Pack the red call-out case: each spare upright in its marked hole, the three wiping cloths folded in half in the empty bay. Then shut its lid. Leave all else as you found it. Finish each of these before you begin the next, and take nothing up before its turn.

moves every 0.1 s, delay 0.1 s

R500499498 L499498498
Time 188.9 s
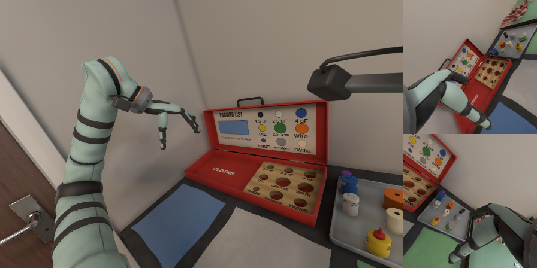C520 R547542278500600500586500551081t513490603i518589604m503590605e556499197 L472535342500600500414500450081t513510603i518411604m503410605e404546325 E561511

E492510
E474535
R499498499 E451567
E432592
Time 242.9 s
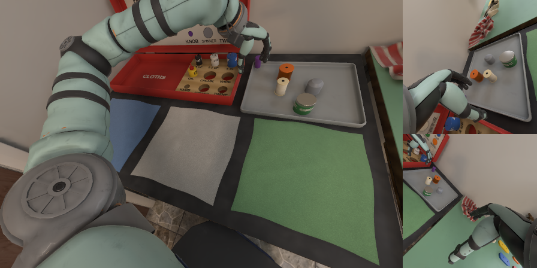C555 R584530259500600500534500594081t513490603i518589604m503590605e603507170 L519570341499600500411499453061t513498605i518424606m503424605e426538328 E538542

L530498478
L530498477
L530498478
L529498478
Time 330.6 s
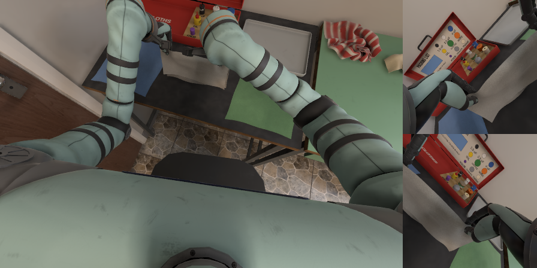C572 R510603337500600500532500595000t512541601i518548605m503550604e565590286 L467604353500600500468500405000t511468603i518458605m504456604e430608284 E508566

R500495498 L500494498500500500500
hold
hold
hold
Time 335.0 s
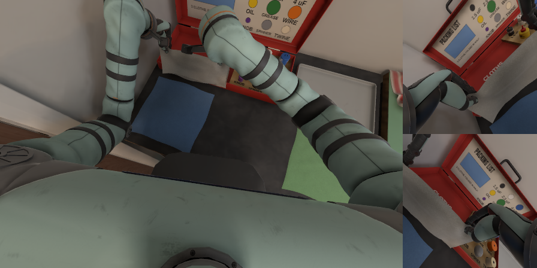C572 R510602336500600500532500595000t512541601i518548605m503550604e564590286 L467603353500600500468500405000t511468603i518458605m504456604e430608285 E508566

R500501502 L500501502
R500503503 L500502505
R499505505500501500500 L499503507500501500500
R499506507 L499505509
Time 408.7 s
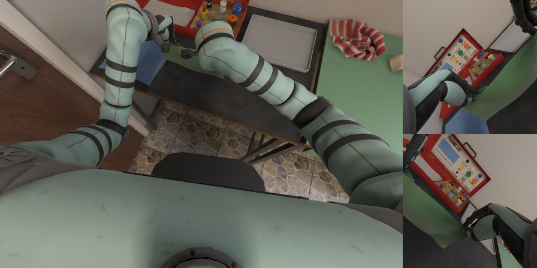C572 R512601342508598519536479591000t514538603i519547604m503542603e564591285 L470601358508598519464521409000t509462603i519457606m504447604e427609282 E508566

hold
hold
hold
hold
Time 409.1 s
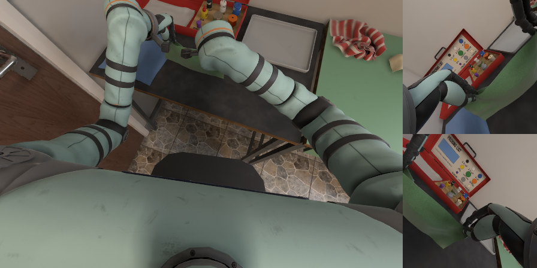C572 R512601342508598519536479591000t514538603i519547604m503542603e564591285 L470600358508598520464521409000t509462603i519457606m504447604e427609282 E508566

hold
hold
hold
hold
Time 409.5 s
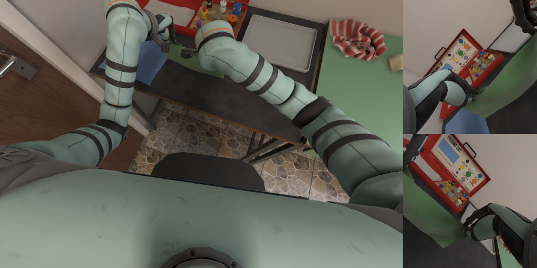C572 R512601342508598519536479591000t514538603i519547604m503542603e564591285 L470600358508598520464521409000t509462603i519457606m504447604e427609282 E508566

hold
hold
hold
hold
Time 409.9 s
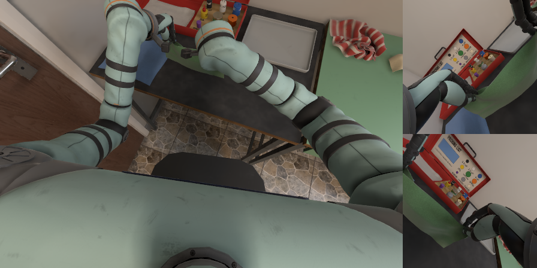C572 R512601342508598519536479591000t514538603i519547604m503542603e564591285 L470600358508598520464521409000t509462603i519457606m504447604e427609282 E508566

hold
hold
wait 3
Li497522488m500505498
Lm500488501
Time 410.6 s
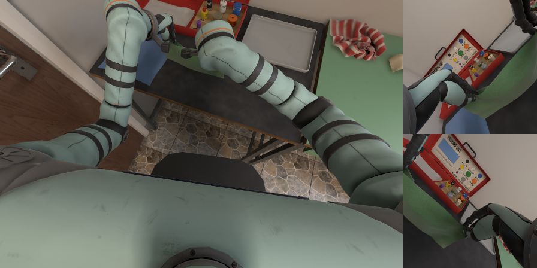C572 R512601342508598519536479591000t514538603i519547604m503542603e564591285 L470600358508598520464521409000t509462603i519457606m504447604e427609282 E508566

hold
Lm500489501
hold
Lm500498500
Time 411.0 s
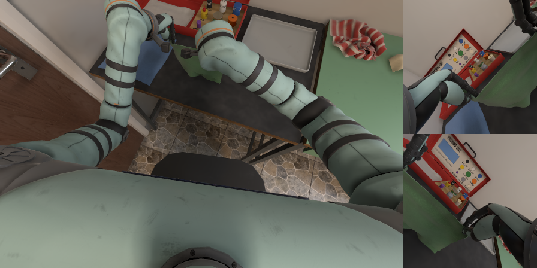C572 R512601342508598519536479591000t514538603i519547604m503542603e564591285 L471600358508598520464521409000t506452598i517462604m504433606e428609282 E508566

hold
Rt503527484
hold
hold
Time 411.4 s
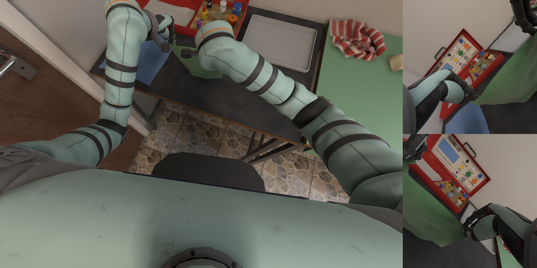C572 R512601342508598519536479591000t514538603i519547604m503542603e564591285 L470600358508598520464521409000t509443593i516470600m504432606e428609282 E508566

hold
hold
hold
hold
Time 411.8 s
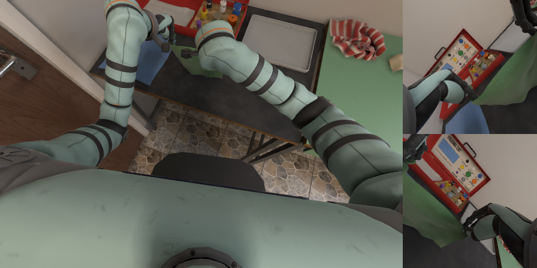C572 R512601342508598519536479591000t514538603i519547604m503542603e564591285 L470600358508598520464521409000t509443593i516470600m504432606e427609282 E508566

hold
hold
hold
hold
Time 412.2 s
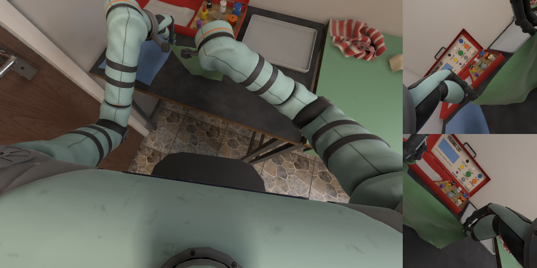C572 R512601342508598519536479591000t514538603i519547604m503542603e564591285 L470600358508598520464521409000t509443593i516470600m504432606e427609282 E508566

hold
hold
hold
hold
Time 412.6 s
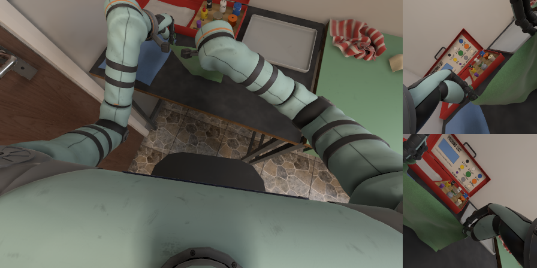C572 R512601342508598519536479591000t514538603i519547604m503542603e564591285 L470600358508598520464521409000t509443593i516470600m504432606e427609282 E508566

hold
hold
hold
hold
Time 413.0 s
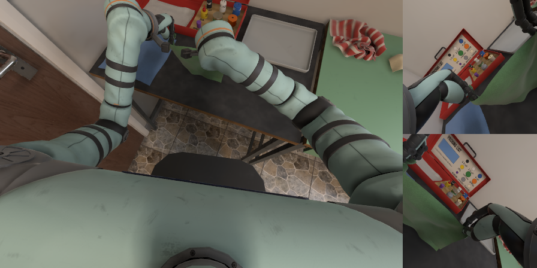C572 R512601342508598519536479591000t514538603i519547604m503542603e564591285 L470600358508598520464521409000t509443593i516470600m504432606e427609282 E508566

hold
hold
hold
hold
Le493497503
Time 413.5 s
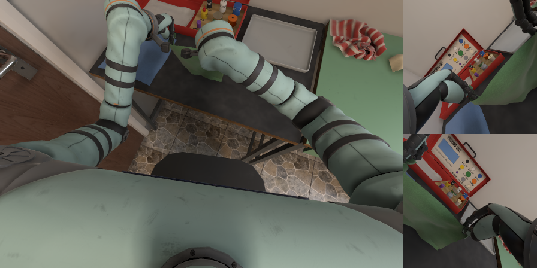C572 R512601342508598519536479591000t514538603i519547604m503542603e564591285 L470600358508598520464521409000t509443593i516470600m504432606e427609282 E508566

Le473488509
Le457478514
L500498499e454471516
Le456465516
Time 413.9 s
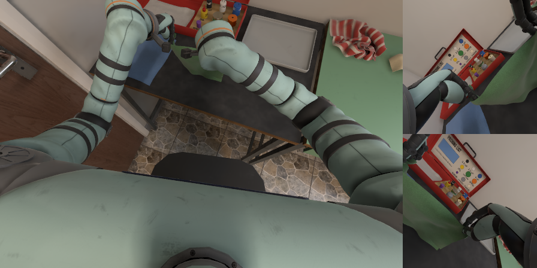C572 R512601342508598519536479591000t514538603i519547604m503542603e564591285 L471600358507598520464521409000t509443593i516471600m504432606e417604285 E508566

Le460461516
Le465458515
Le471456514
Le477454513
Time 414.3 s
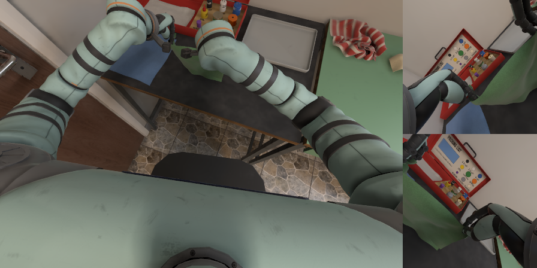C573 R512601342508598519536479591000t514538603i519547604m503542603e564591285 L471600358507598520464521409000t509443593i516471599m504432606e399588292 E508566

Le482454513
Le488459511
L500498499499498499500
L500498498499496500500
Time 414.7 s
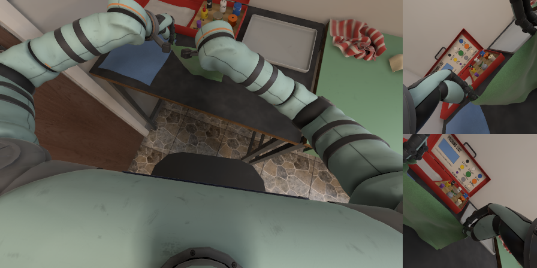C572 R512601342508598519536479591000t514538603i519547604m503542603e564591285 L470600359507598520465521409000t509443593i516471599m504432606e391569298 E508566

L501499498499494500500
R502498498 L502498498499491500500
R502498498501500500500 L502497498499488500500e509502507
R502499498 L502498498500486500500
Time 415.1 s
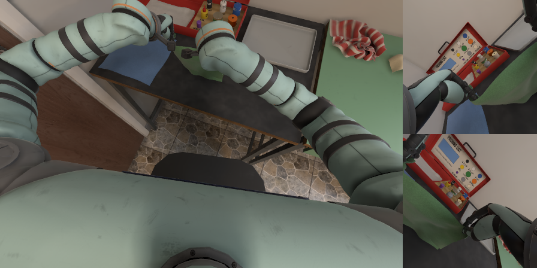C572 R513601342508598519536479591000t514538603i519547604m503542603e565591285 L471601358505598519476520405000t509443593i516471599m504432606e393569299 E508566

R502499498 L501498498500485500500
R502498498 L501498497499484500500
R502498498501500500500 L501498498499483500500
R502499498 L502498498499483501500
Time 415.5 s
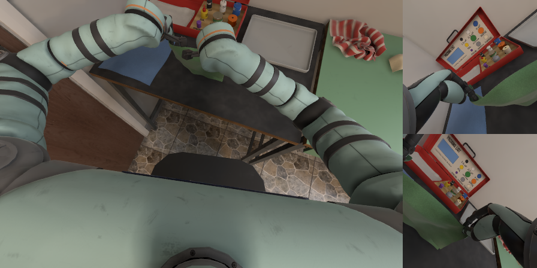C572 R513601342508598520536478591000t514538603i519547604m503542603e565591285 L471600358502598519499519402000t509443593i516471599m504432606e398571302 E508566

R503499498 L502498497499484501500
R503498497 L502498498499484500500e518502509
R502498497501500499500 L502498498498483500500e518497511
L502498497498483500500
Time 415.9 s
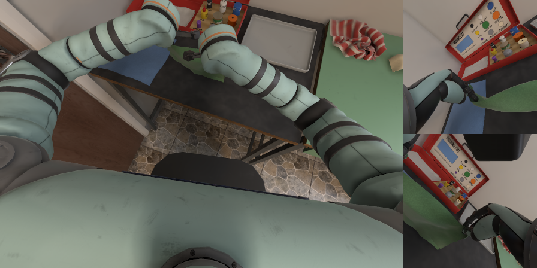C572 R514601341508597521536477591000t514538603i519547604m503542603e566592284 L471600357497599517524517404000t509443593i516471599m504432606e406573305 E508566

R502498498 L501498498499484500500i499508495
R502498498 L501498498499484501500
R502499498501500500500 L502498498499485501500e515489510
L502497498500486500500e511478512
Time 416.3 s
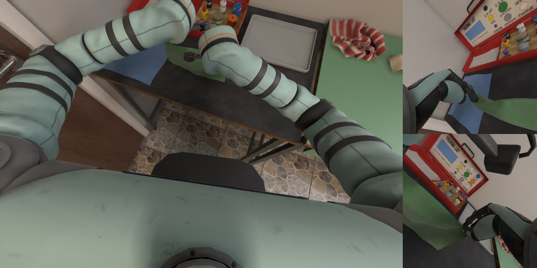C572 R514601341509597522535476590000t514538603i519547604m503542603e566592284 L471600356493599513547515413000t509443593i516470600m504432606e414573309 E508566

R501498498 L502497498500488500500e508468514
R501498498e503497502 L502498497499490500500e507448516
L501498498499493500500e508440514
L499496499499495500500e509449508
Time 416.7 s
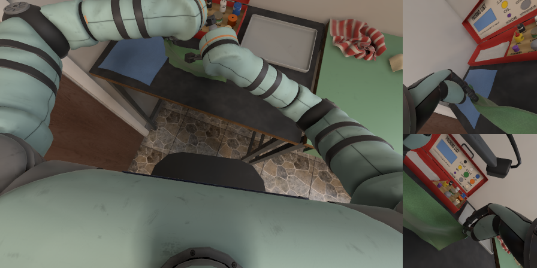C572 R515601341509597522535476590000t514538603i519547604m503542603e567592284 L472600356491599512561515422000t509443593i516470600m504432606e417557315 E508566

L498497499e505473503
hold
hold
hold
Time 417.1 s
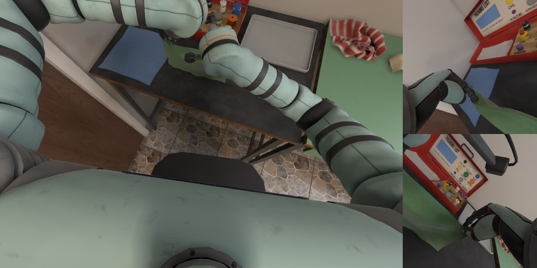C572 R515601341509597522535476590000t514538603i519547604m503542603e567591284 L471600356490599510564514424000t509443593i516470600m504432606e419543317 E508566

hold
hold
hold
hold
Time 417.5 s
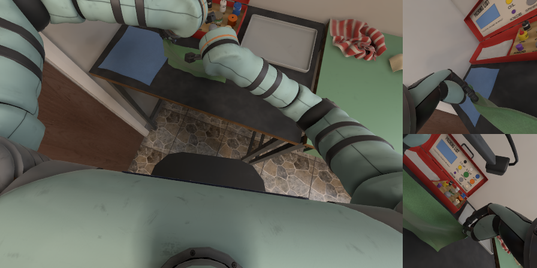C573 R515601341509597522535476590000t514538603i519547604m503542603e567591284 L471600356491599510564514424000t509443593i516470600m504432606e419543317 E508566

hold
hold
hold
hold
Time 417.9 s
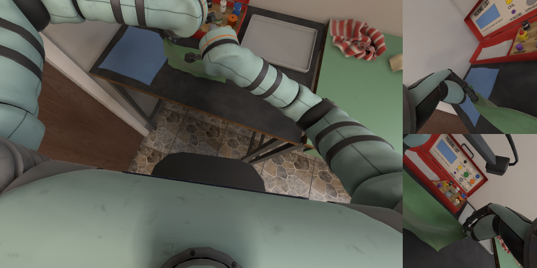C573 R515601341509597522535476590000t514538603i519547604m503542603e567591284 L471600356491599510564514424000t509443593i516470600m504432606e419543317 E508566

hold
hold
hold
R501499500 L501499500
R502500501 L502500501
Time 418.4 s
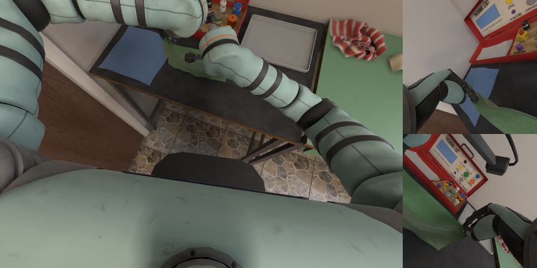C573 R515601341509597522535476590000t514538603i519547604m503542603e567591284 L471600356491599510564514424000t509443593i516470600m504432606e419543317 E508566

R503502503 L502502503
R503504505499500501500 L502503505
R503506507498500501500 L503505507500500499500
R503507507498500501500 L503507507
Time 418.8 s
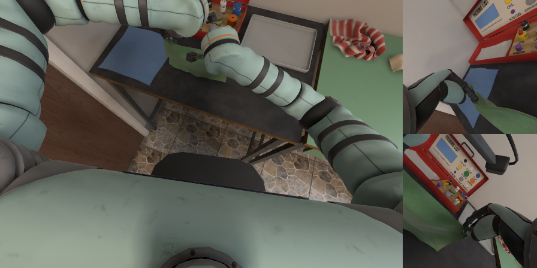C572 R516602342508597522536477591000t514538603i519547604m503542603e569590285 L472601358491599510564514424000t509443593i516470600m504432606e420545317 E508566

R503510505498500501500 L503510505
R503513504498500501500 L502512504
R503514504498500501500e506495502 L502515502499501499500
R502514505497500501500 L501516501
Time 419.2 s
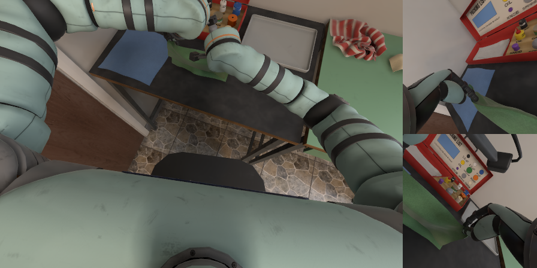C573 R517608345507598518536480591000t514538603i519547604m503542603e571589285 L473606361491599510564513424000t509443593i516470600m504432606e422549317 E508566

R503514508497500501500 L501515502
R505512510498500502500 L503514505
R506511511498500502500 L505513509500500499500
R505511511497500501500 L505511510499501499500
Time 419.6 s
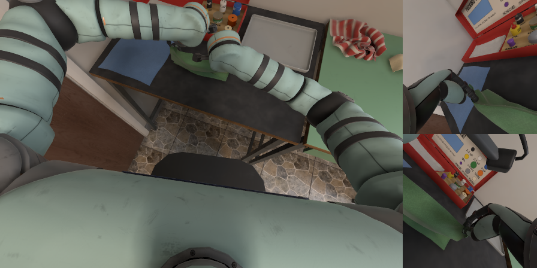C573 R518615349506599514537485592000t514538603i519547604m503542603e572587286 L474614363492599509564512424000t509443593i516470600m504432606e424555317 E508566

R505511511497500501500 L505510511
R505511511498499502500 L505511511
R505510511498499501500 L505511511500500499500
R505510512498500501500 L505510511500501499500
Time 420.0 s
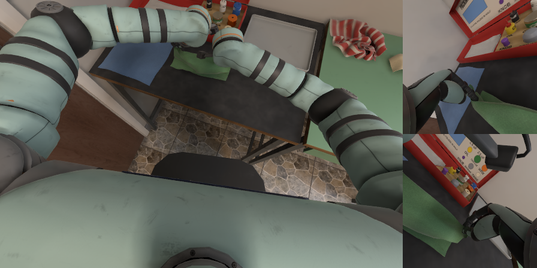C573 R520621355504599510536490593000t514538603i519547604m503542603e573586287 L476620368493600507563510423000t509443593i516470600m504432606e428559317 E508566

R505510512498500502500 L505510511
R505510511497500501500 L505510511500501499500
R505510511497500501500 L505510511
R505509511498500501500 L504509510500500499500
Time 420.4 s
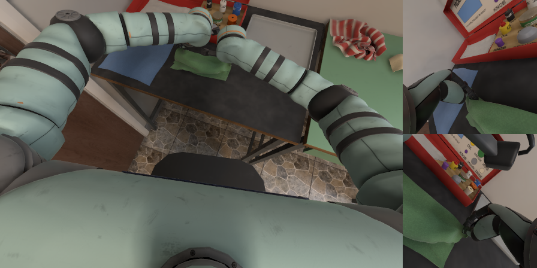C573 R523626360502600505537494593000t514538603i519548604m503542603e571584288 L478625374494600506562508422000t509442592i516470600m504432605e433562317 E508566

R504508509499500501500 L504507508
R503504504 L502503504
Re500496503
R500498499
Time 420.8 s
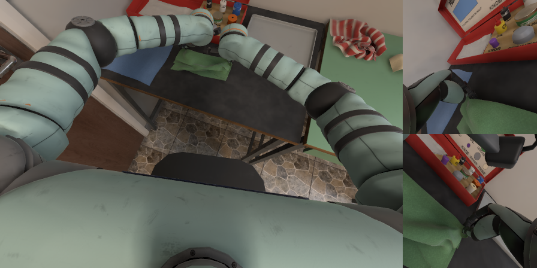C573 R524630364501600503537497593000t514538603i519548604m503542603e570583289 L480629378495600506562508422000t509442592i516470600m504432605e437565316 E508566

hold
hold
Le504493502
Le508481505
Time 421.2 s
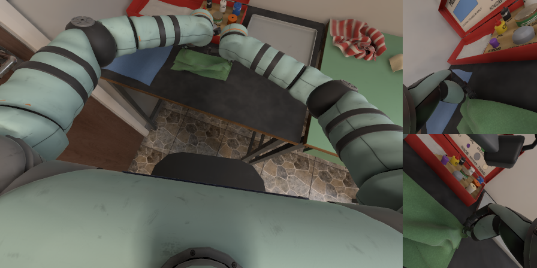C573 R524630365501600503537497593000t514538603i519548604m503542603e570582290 L480629378495600506562508422000t509442592i516470600m504432605e437565316 E508566

Le511476506
Le513475505
L501498498e515476503
Le517478502
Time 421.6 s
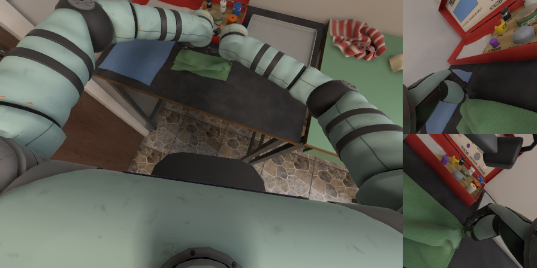C573 R524630364501600503537497593000t514538603i519548604m503542603e570582290 L480630378495600506562508422000t509442592i516470600m504432605e441555318 E508566

R501499500 L500497500
R502499502 L501498502
R502499504 L502499504499501500500
R503500506499500500500 L502500505
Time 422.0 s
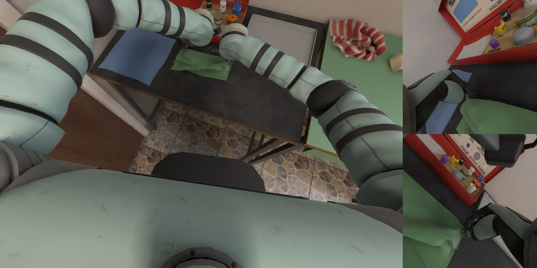C573 R524630365501600503537497593000t514538603i519548604m503542603e570582290 L480629378495600506562508422000t509442592i516470600m504432605e445549319 E508566

R503500508 L502500506500501500500
R503500508 L503500507
R504500508500500501500 L504500508501501500500
R504500508499500501500 L504500507501501499500
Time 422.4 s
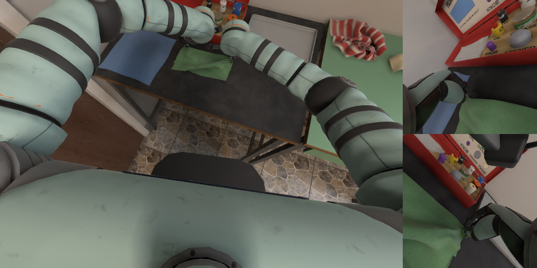C573 R526631369501600502537498593000t514538603i519548604m503542603e568581291 L481630382495600505561507421000t509442592i516470600m504432605e447551318 E508566

R503500507 L503500506500501499500
R503500507 L502500505500501500500
R503500506500500500500 L502500504
R502499503 L501499502501501500500
